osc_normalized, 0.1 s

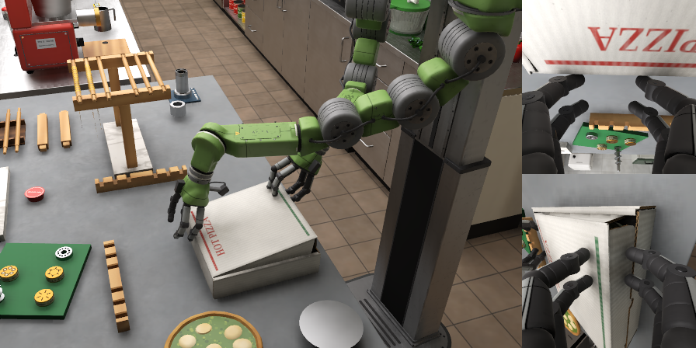R 420 -18 960, 60 -4 -80, -79 5 -61, 40, tips 19 -29 147, 18 27 146, -18 27 147, -18 -29 146. L 706 -18 932, 35 -3 -94, 7 100 0, 57, tips 18 38 147, 18 -35 146, -18 -33 147, -18 33 147. Base. Camera 978 1030 1826, -35 -75 -56, -91 41 2

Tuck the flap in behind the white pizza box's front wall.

[-0.018, 0.001, -0.008, -0.002, 0.086, 0.002, 0.37, 0.000, 0.000, 0.000, 0.000, 0.012, 0.000, 0.000, 0.013, -0.006, 0.000, 0.000, 0.000, -0.013, 0.042, 0.099, 0.000, 0.000, 0.000, -0.34, 0.000, -0.032, 0.006, 0.000, 0.022, 0.008, 0.000, 0.000, 0.000, 0.000, 0.000, 0.000, 0.000, 0.000, 0.000]
